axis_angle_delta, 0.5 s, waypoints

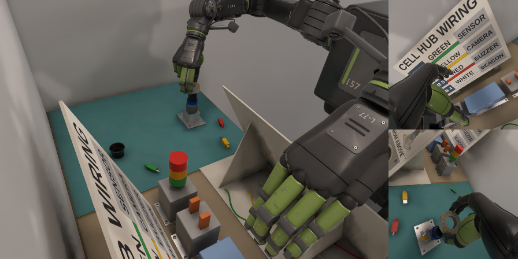R 343 -386 148, 1 1 -100, 77 64 2, 48, tips 14 14 124, 24 77 125, 6 77 125, -10 42 56, -22 42 51. L 518 149 323, 0 0 -100, -100 0 0, 96, tips 15 12 123, 21 -106 124, 4 -106 125, -13 -107 122, -28 -104 102. Base. Camera 729 247 588, -42 -65 -64, -86 50 6

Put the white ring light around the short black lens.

right position: -1.5 -1.0 -1.2; rotation: -0.21 0.91 0.35 0.6; gripper: 3.4; thumb: 0.2 1.9 -0.3; index: -0.1 -0.9 -0.1; middle: 0.0 -0.8 -0.2; ring: 0.0 0.1 0.0; little: 0.0 0.0 0.0
left position: 0.1 0.0 0.0; rotation: -0.95 -0.20 0.23 0.1
base: 0.0 0.0 0.0
